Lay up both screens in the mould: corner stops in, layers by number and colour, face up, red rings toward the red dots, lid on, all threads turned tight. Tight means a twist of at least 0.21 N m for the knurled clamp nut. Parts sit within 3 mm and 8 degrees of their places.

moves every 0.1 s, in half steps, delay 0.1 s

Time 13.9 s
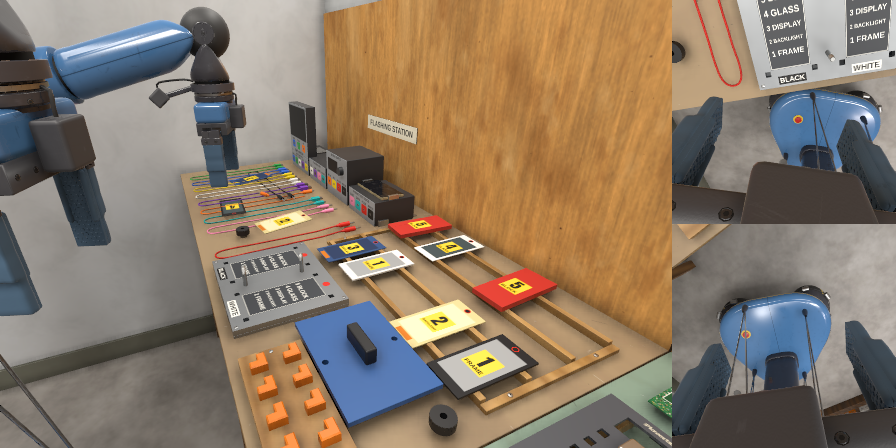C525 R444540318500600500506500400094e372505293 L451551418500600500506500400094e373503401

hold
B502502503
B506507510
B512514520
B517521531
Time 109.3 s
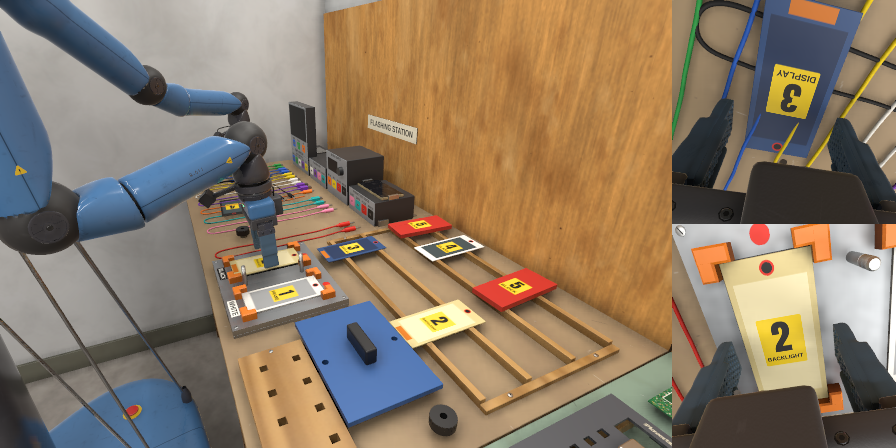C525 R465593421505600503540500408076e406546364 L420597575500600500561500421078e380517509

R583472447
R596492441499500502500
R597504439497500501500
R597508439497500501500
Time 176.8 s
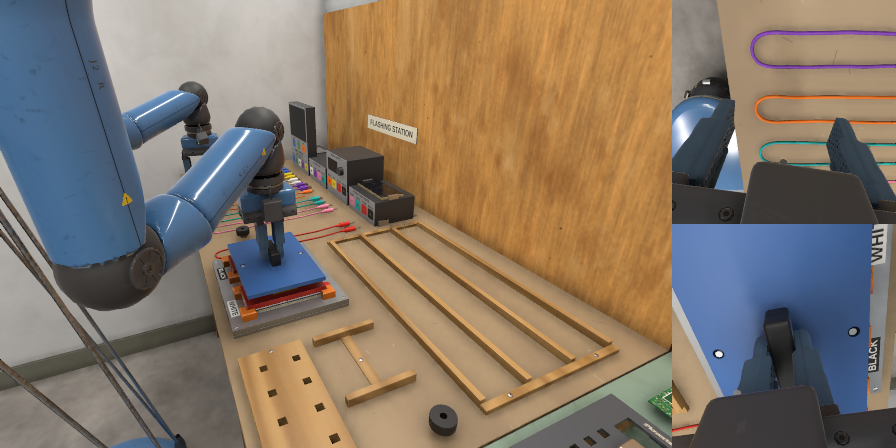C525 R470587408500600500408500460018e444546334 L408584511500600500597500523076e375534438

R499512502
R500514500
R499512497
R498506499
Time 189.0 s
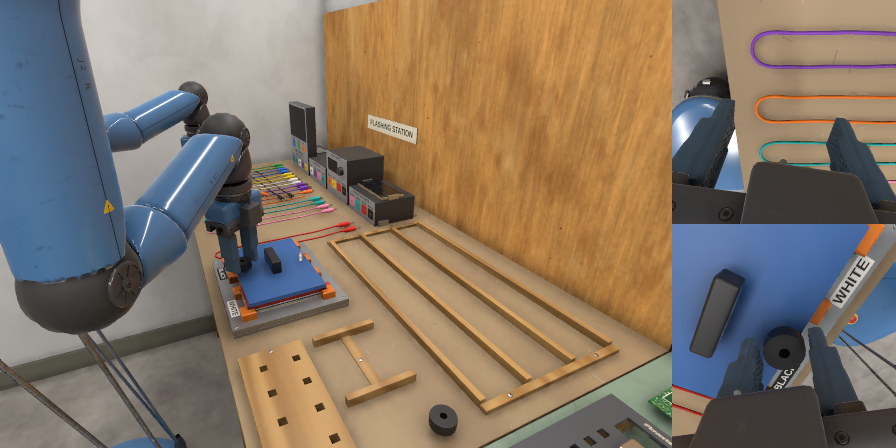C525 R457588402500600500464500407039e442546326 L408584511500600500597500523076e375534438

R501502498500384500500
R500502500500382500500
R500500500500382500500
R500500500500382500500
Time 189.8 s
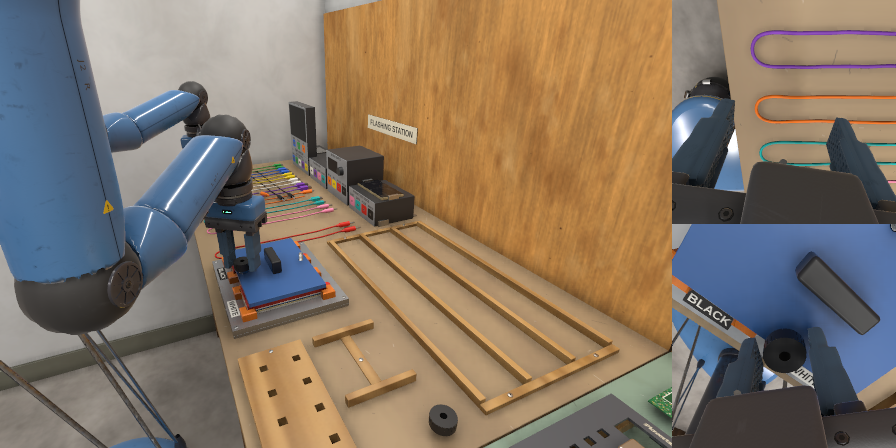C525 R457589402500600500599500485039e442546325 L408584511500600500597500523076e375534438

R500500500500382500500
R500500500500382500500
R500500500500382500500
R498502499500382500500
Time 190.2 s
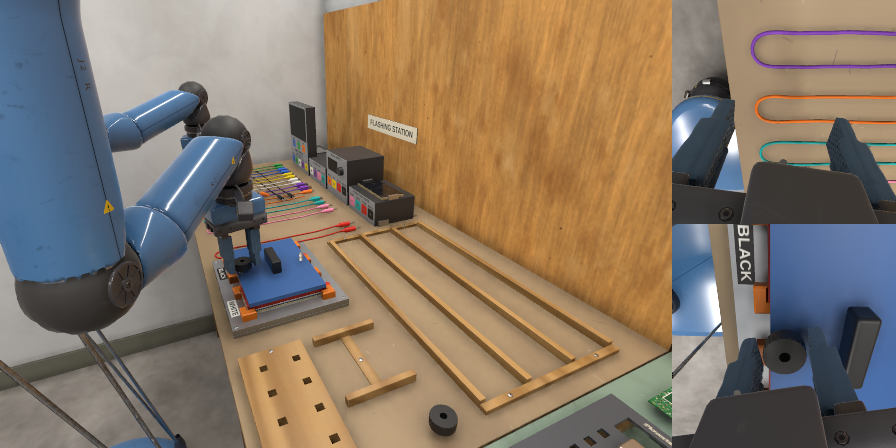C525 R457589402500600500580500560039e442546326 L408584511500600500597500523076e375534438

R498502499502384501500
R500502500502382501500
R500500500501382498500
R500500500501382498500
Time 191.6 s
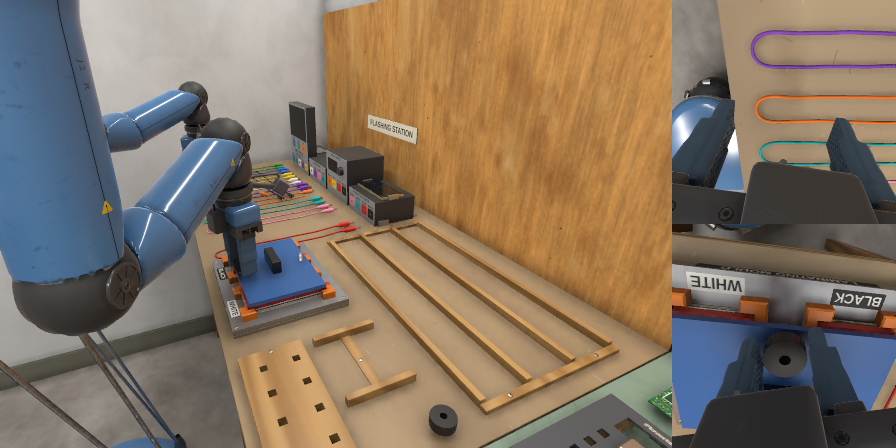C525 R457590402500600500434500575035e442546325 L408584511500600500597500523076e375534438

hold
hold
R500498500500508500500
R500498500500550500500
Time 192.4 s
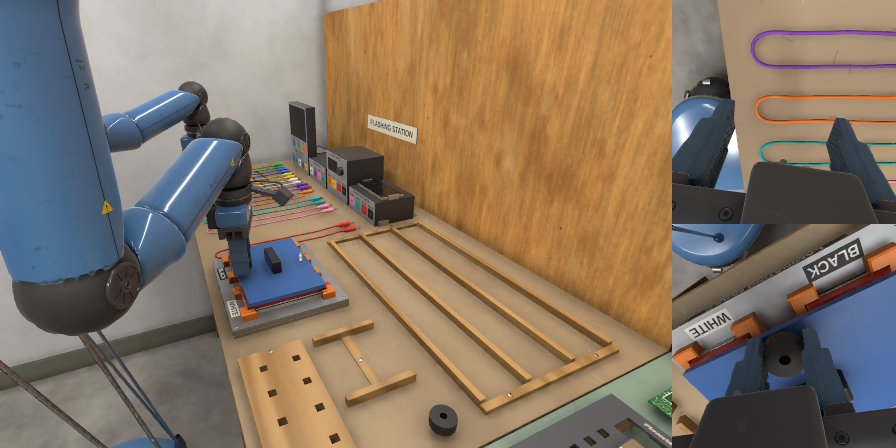C525 R457590402500600500488500599030e442546325 L408584511500600500597500523076e375534438

R500500500500618500500
R500500500500618500500
R500500500500616500500
R500500500500616500500
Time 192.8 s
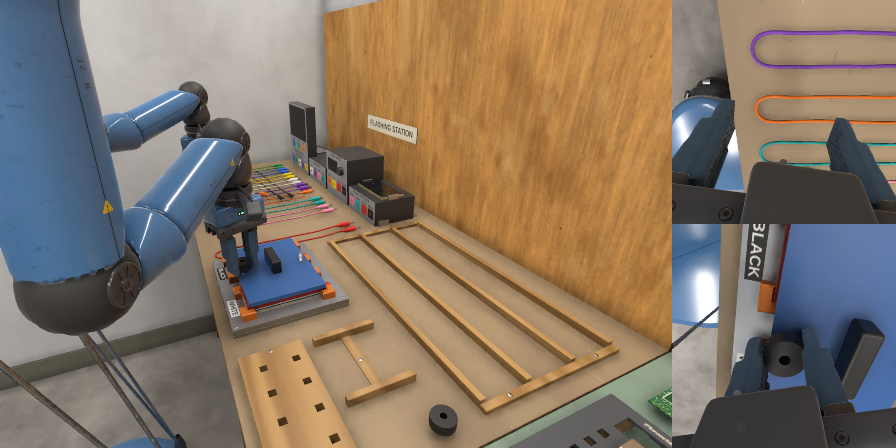C525 R457590402500600500577500563030e442546325 L408584511500600500597500523076e375534438

R498500499500618500500
R498500499502618501500
R498500499502618501500
R498500499500618500500
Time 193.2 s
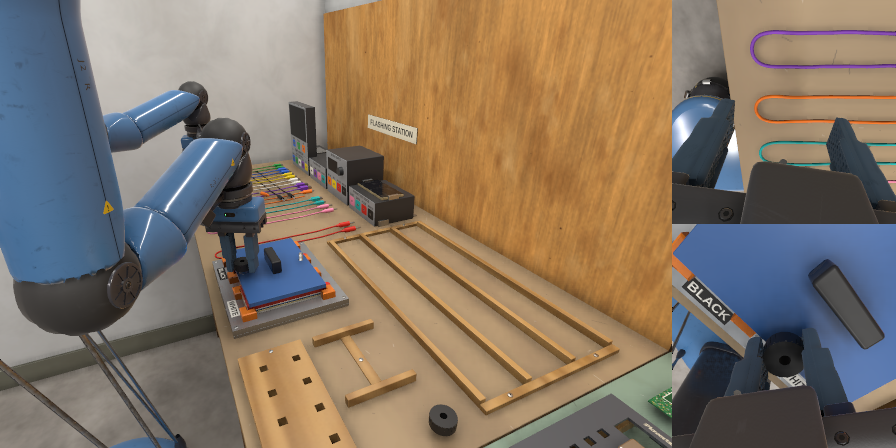C525 R457590402500600500598500479030e442546325 L408584511500600500597500523076e375534438

R498500499499618502500
R498500499499618502500
R498500499500618500500
R498500499502616501500
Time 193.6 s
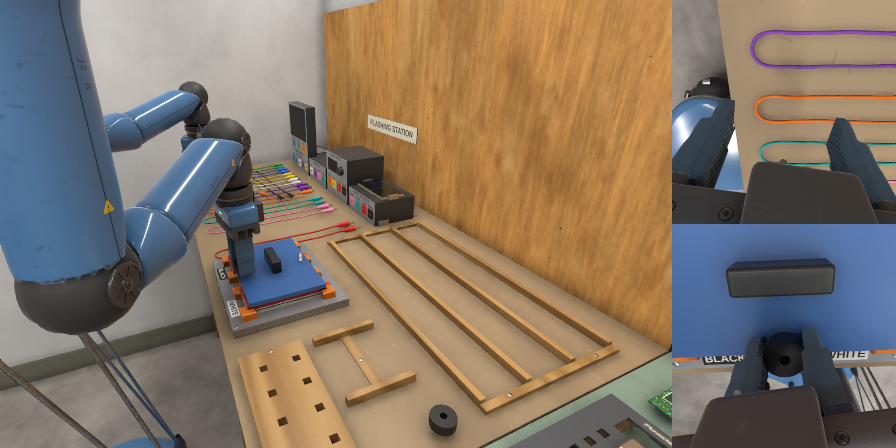C525 R457590402500600500544500410030e442546325 L408584511500600500597500523076e375534438

R498500499502618501500
R498500499500618500500
R498500499500618500500
R498500499502618501500
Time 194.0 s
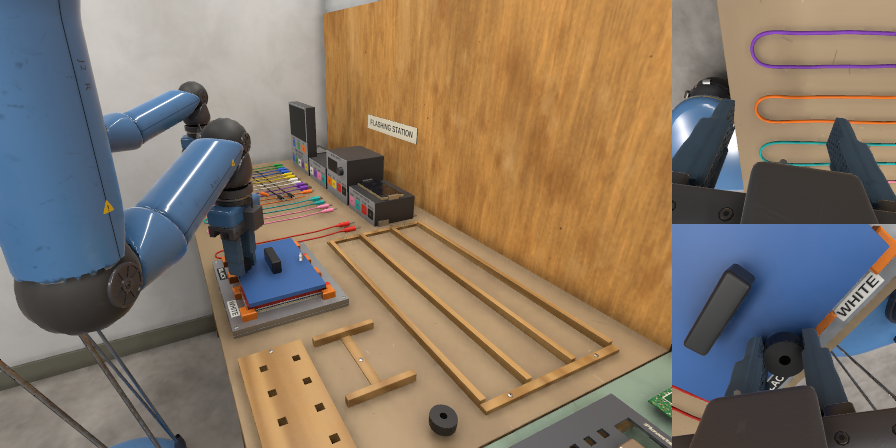C525 R457590402500600500458500409030e442546325 L408584511500600500597500523076e375534438

R498500499500618500500
R498500499500618500500
R498500499500610500510
R498500499500568500509
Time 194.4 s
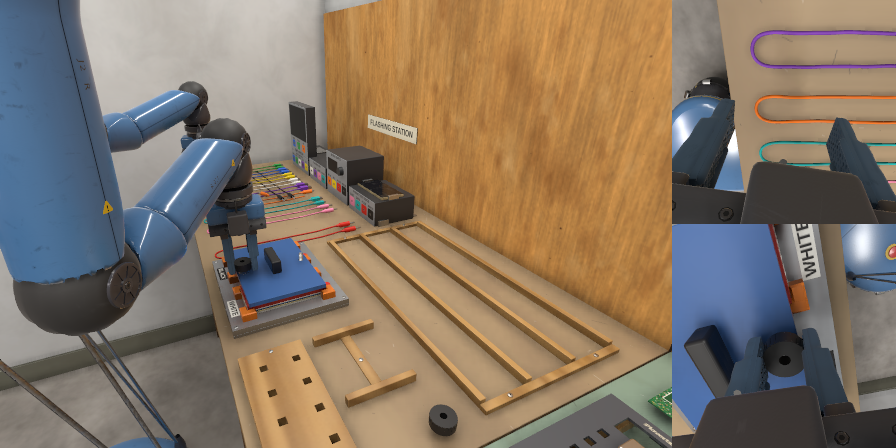C525 R457590402500600500403500476030e442546325 L408584511500600500597500523076e375534438

hold
R500500500500504500500
R500498500
hold
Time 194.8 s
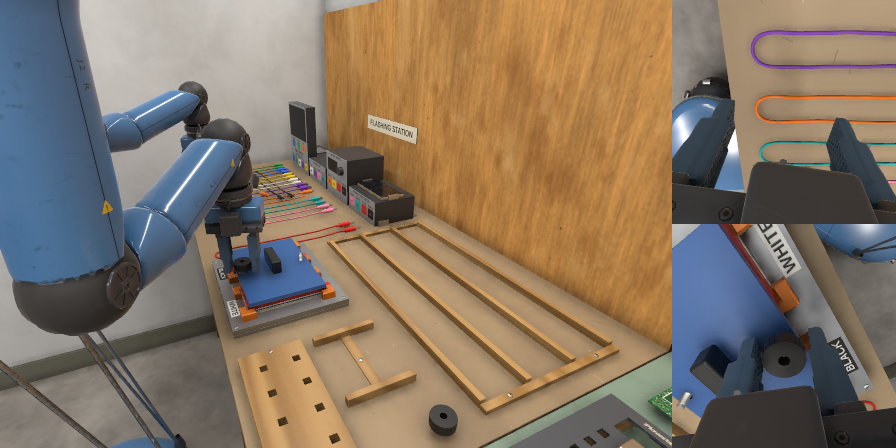C525 R457591402500600500400500497039e442546325 L408584511500600500597500523076e375534438

R500500500500490500500
R500500500500448500500
R500500500500406500500
R500500500500388500500
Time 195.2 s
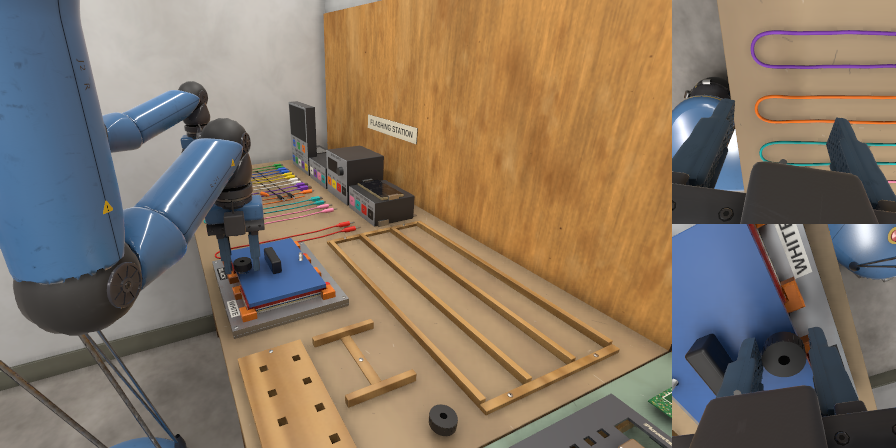C525 R457590402500600500405500470039e442546325 L408584511500600500597500523076e375534438

R500500500500382500500
R500498500500382500500
R500498500500382500500
R500500500500382500500
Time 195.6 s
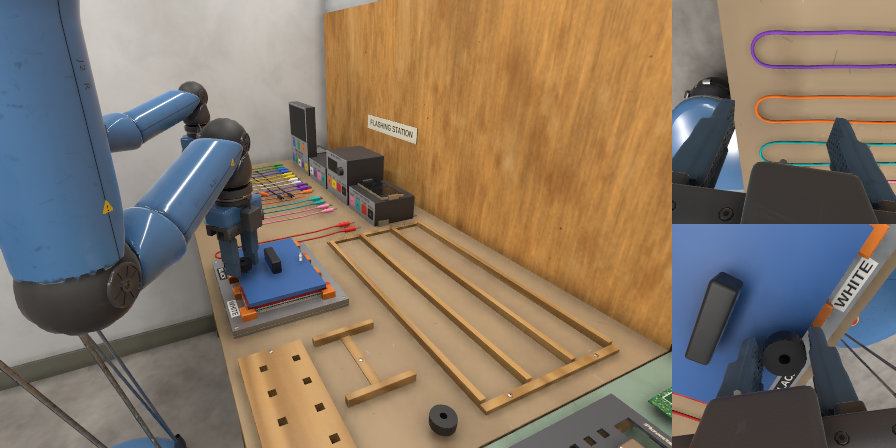C525 R457590402500600500464500407039e442546325 L408584511500600500597500523076e375534438

R500500500500382500500
R500500500500384500500
R500500500500382500500
R501500498500382500500
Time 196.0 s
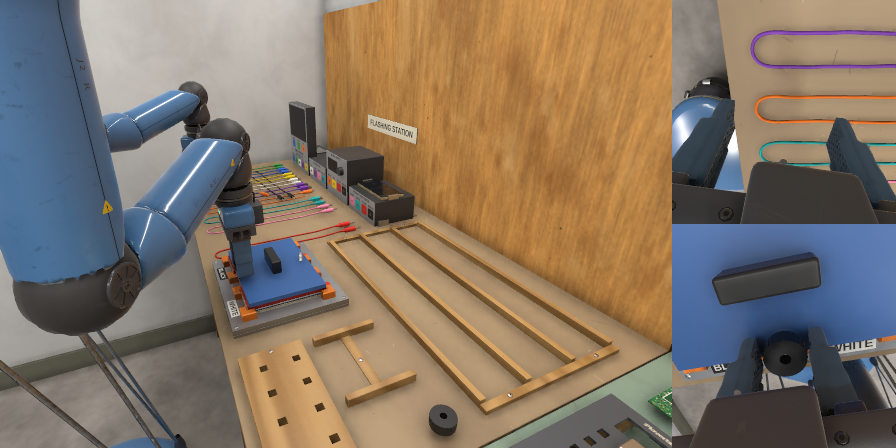C525 R457590403500600500550500413039e442546325 L408584511500600500597500523076e375534438

R501500498500382500500
R500498500500382500500
R500498500500384500500
R500500500500384500500
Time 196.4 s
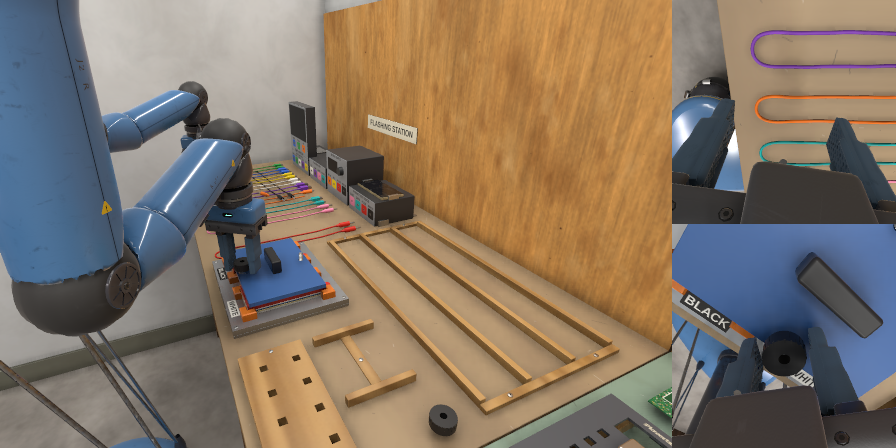C525 R457590402500600500599500486039e442546325 L408584511500600500597500523076e375534438

R498500499500382500500
R498500499500382500500
R500500500501382498500
R500500500501382498500
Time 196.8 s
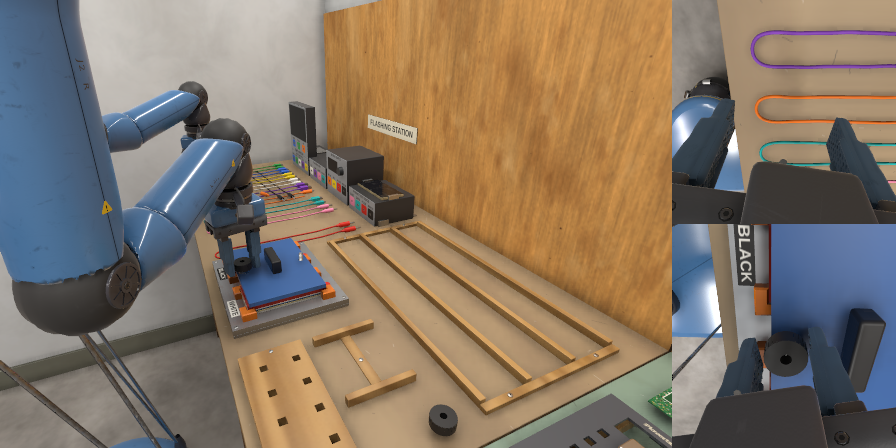C525 R457590402500600500573500568039e442546325 L408584511500600500597500523076e375534438

R500498500500382500500
R500498500500384500500
R500500500500382500500
R500500500500382500500
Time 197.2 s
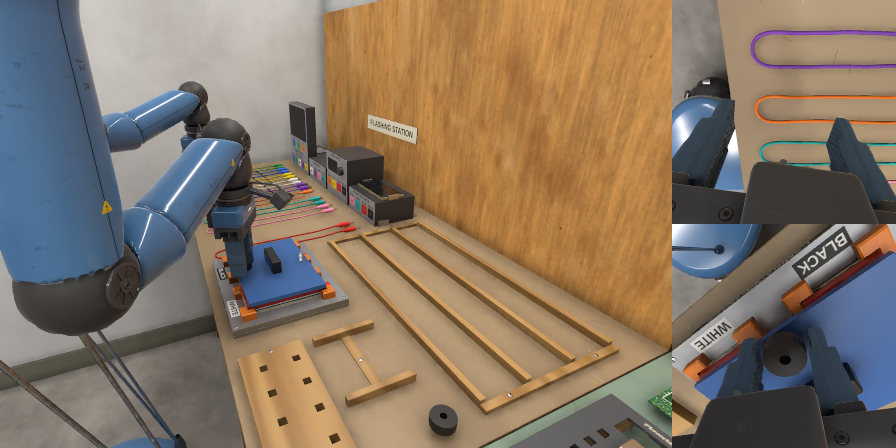C525 R457590402500600500492500600039e442546325 L408584511500600500597500523076e375534438

R500500500500392500500
R500500500500432500500
R500500500500476500500
hold
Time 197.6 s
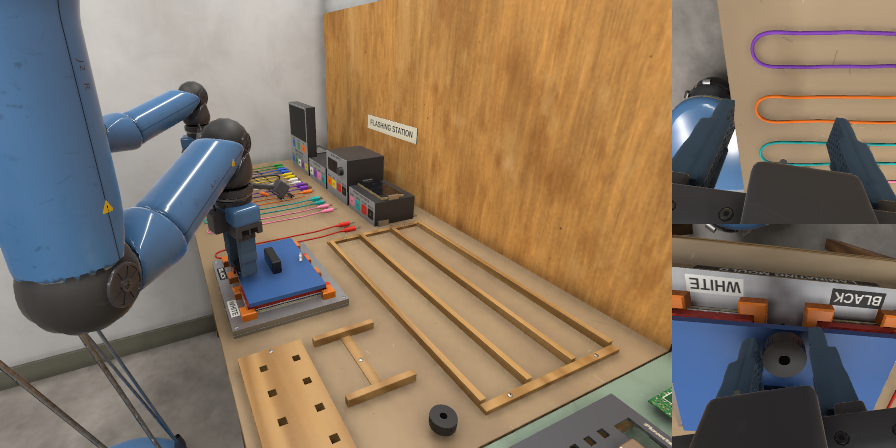C525 R457590402500600500434500575039e442546325 L408584511500600500597500523076e375534438

hold
R500498500500500500480
hold
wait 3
R498500499
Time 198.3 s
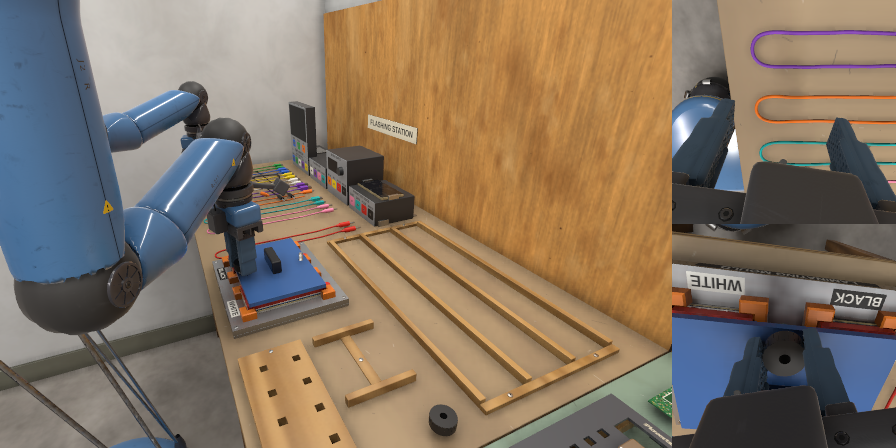C525 R457590402500600500434500575031e442546325 L408584511500600500597500523076e375534438

R498500499500510500500
R498500499500550500500
R498500499500594500500
R498500499500614500500
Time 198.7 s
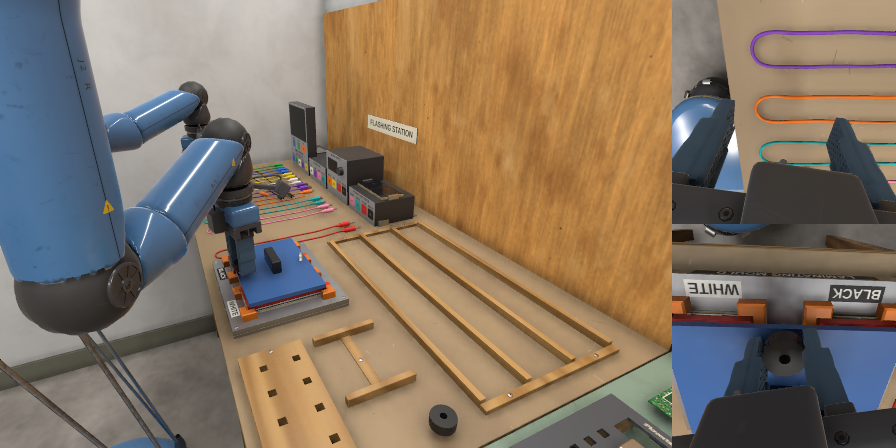C525 R457590402500600500447500585031e442546325 L408584511500600500597500523076e375534438

R498500499500618500500
R498500499500618500500
R498500499500618500500
R498500499500618500500
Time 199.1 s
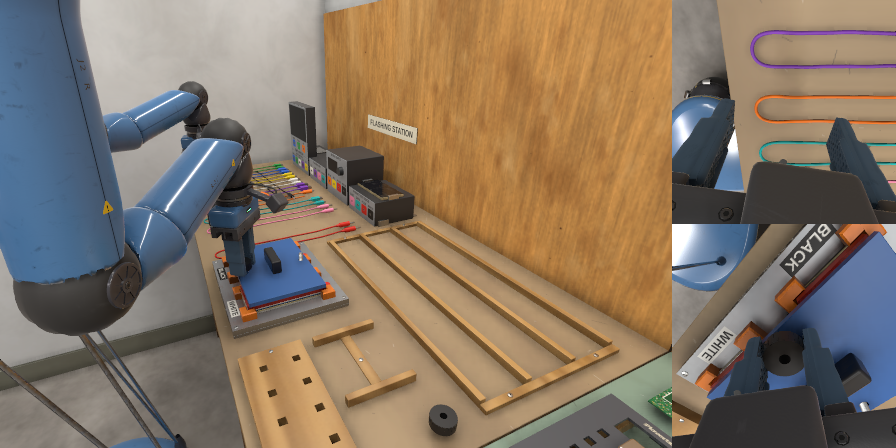C525 R457590402500600500532500595031e442546325 L408584511500600500597500523076e375534438

R498500499500618500500
R498500499500618500500
R498500499500618500500
R498500499500618500500
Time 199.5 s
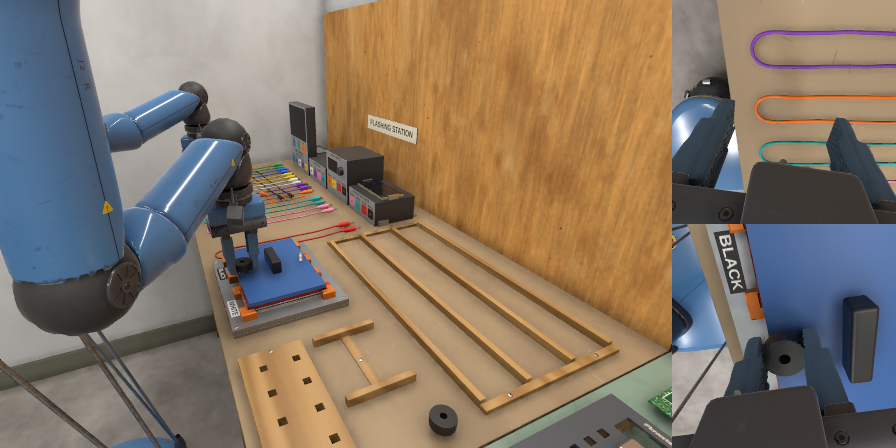C525 R457590402500600500594500535031e442546325 L408584511500600500597500523076e375534438

R498500499500618500500
R498500499500620500500
R500500500500620500500
R500500500500618500500
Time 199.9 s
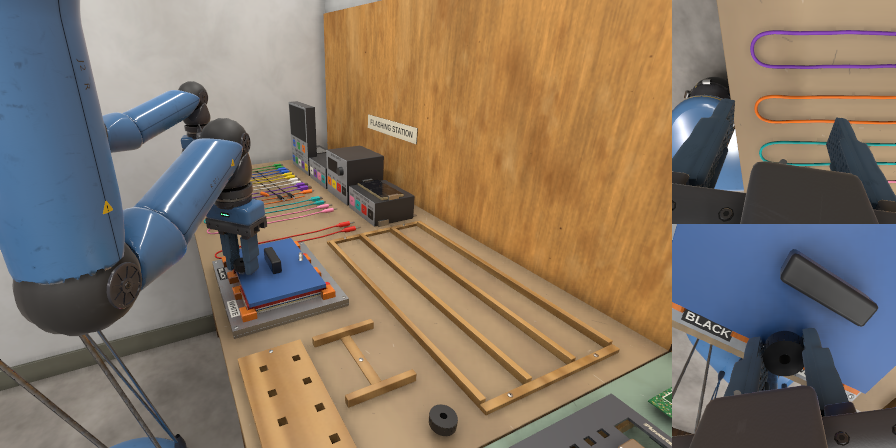C525 R457590402500600500585500448031e442546325 L408584511500600500597500523076e375534438

R500500500500618500500
R500500500500618500500
R498500499500616500500
R498500499500616500500
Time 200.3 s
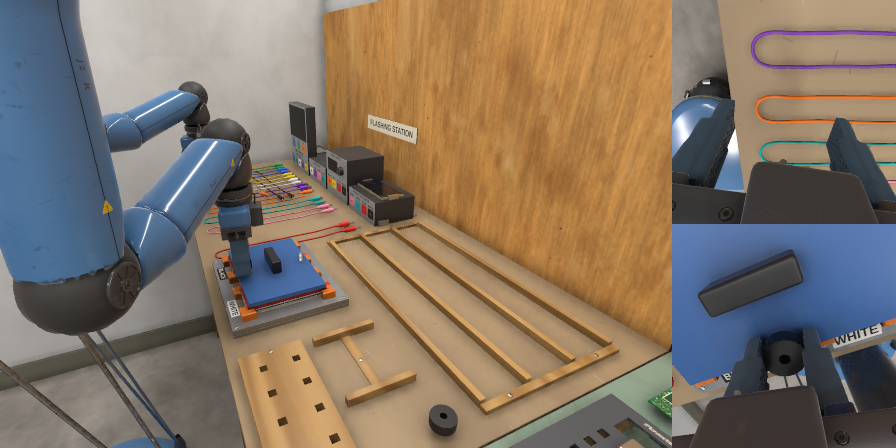C525 R457590402500600500512500401031e442546325 L408584511500600500597500523076e375534438

R498500499502618501500
R500500500502618501500
R500500500500618500500
R500500500500618500500
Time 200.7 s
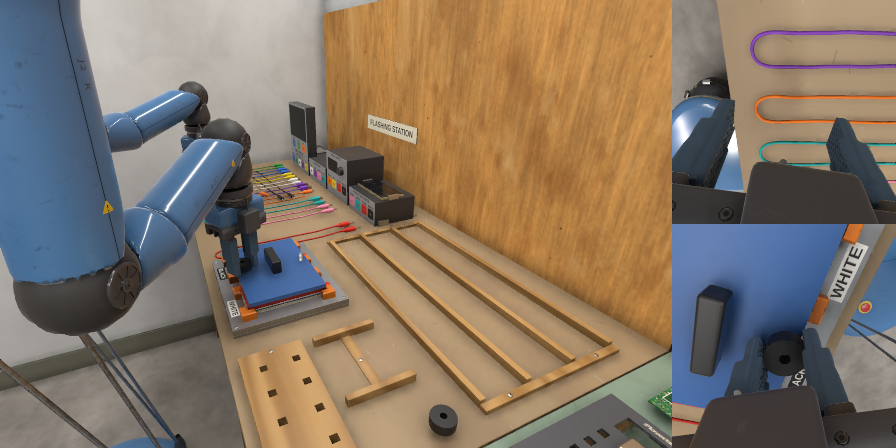C525 R457591402500600500430500429031e442546325 L408584511500600500597500523076e375534438

R498500499500610500510
R498500499500568500508
R498500499500524500500
R500500500
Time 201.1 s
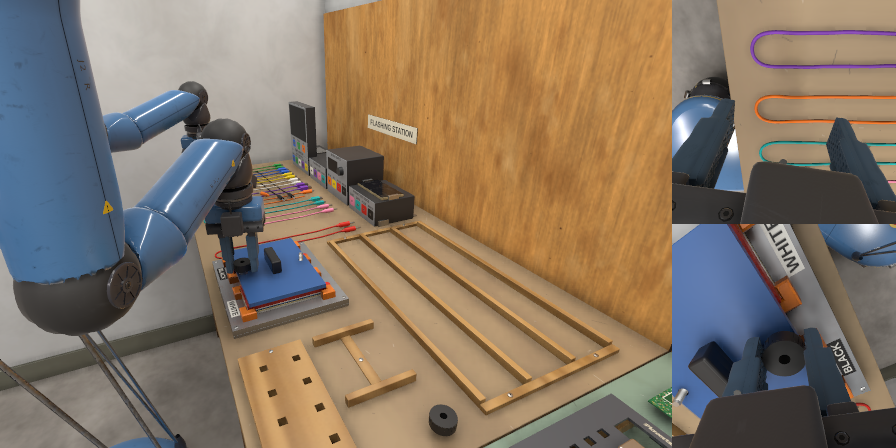C525 R457591402500600500400500495040e442546325 L408584511500600500597500523076e375534438

R500500500500492500500
R500500500500450500500
R500500500500404500500
R500500500500386500500
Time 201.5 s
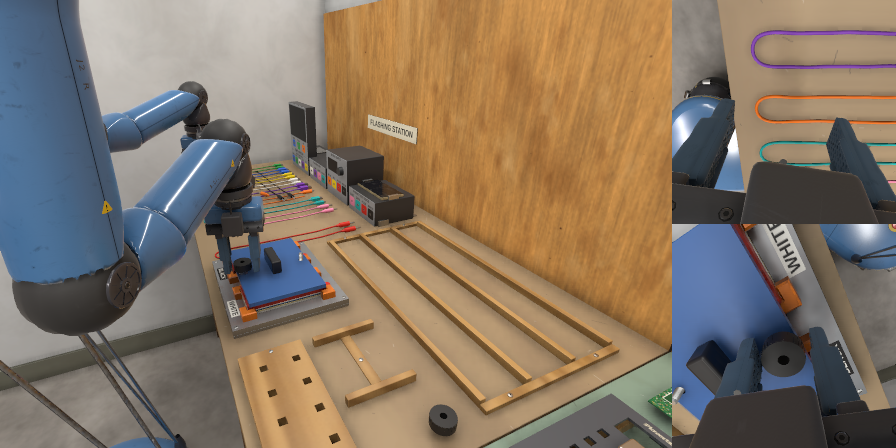C525 R457591402500600500402500480041e442546325 L408584511500600500597500523076e375534438

R500498500500384500500
R500498500500382500500
R500500500500382500500
R501500498500382500500
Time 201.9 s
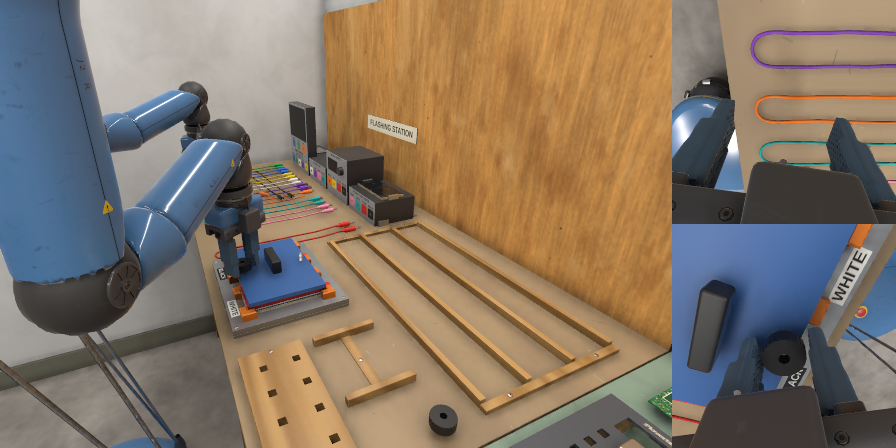C525 R457591402500600500453500412039e442546325 L408584511500600500597500523076e375534438

R501500498500382500500
R500500500500382500500
R500500500500382500500
R500498500500382500500
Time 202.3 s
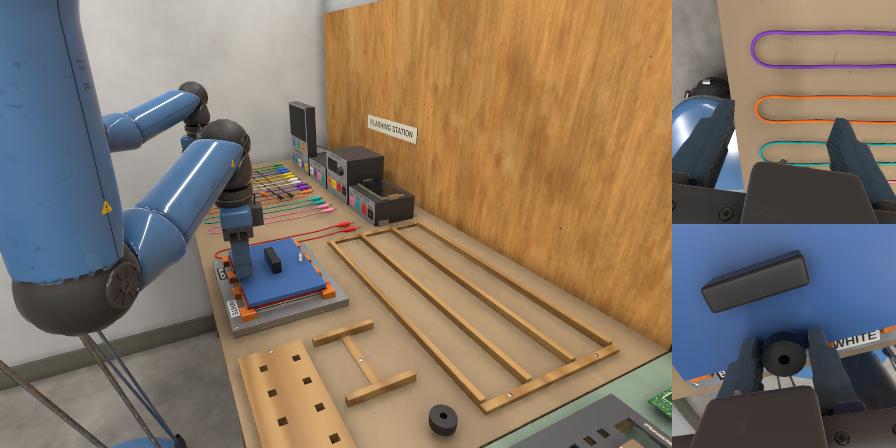C525 R457591402500600500540500408039e442546325 L408584511500600500597500523076e375534438

R500498500500382500500
R500500500500382500500
R500500500500384500500
R500500500500384500500
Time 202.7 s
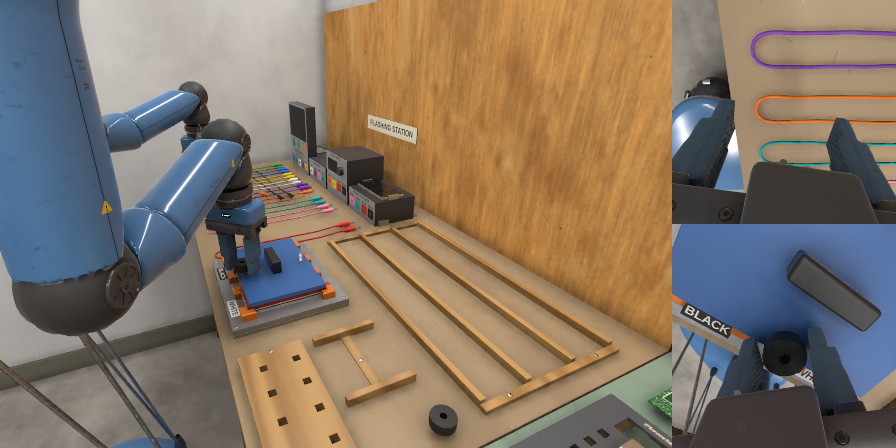C525 R457591402500600500597500475039e442546325 L408584511500600500597500523076e375534438

R500500500500382500500
R500500500500382500500
R500500500501382498500
R500498500501382498500
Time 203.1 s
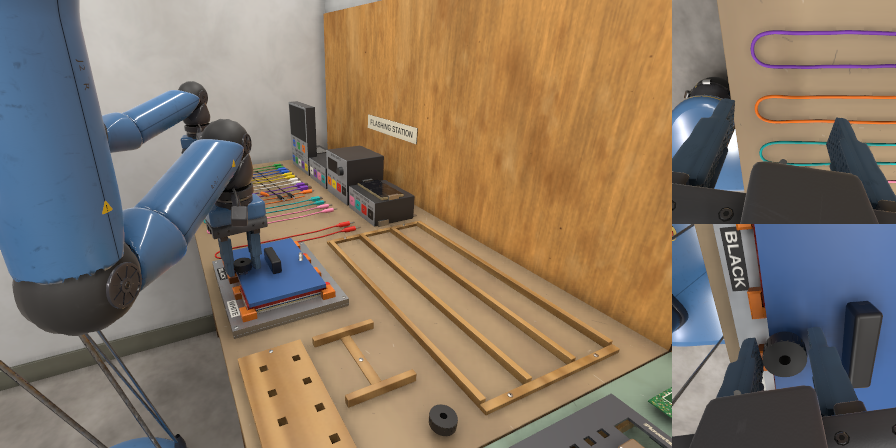C525 R457591402500600500586500550039e442546325 L408584511500600500597500523076e375534438

R498498499500382500500
R498500499500384500500
R500500500500384500500
R500500500500382500500
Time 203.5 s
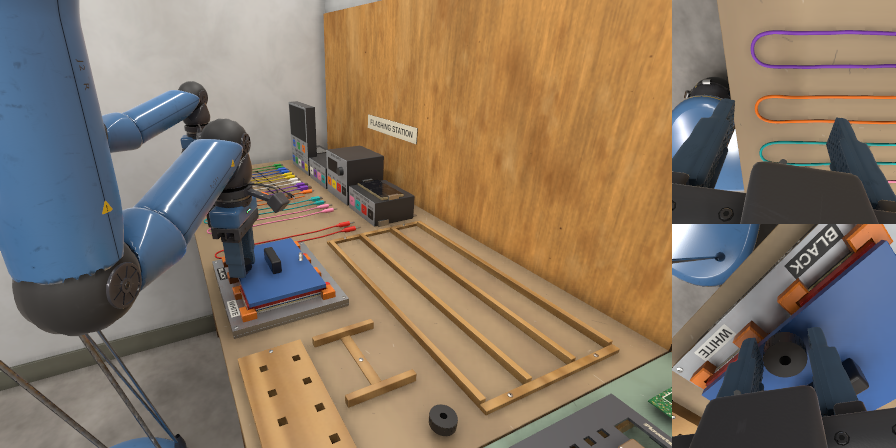C525 R457591402500600500514500599039e442546325 L408584511500600500597500523076e375534438

R500500500500390500500
R501500498500432500500
R500498500500476500500
hold
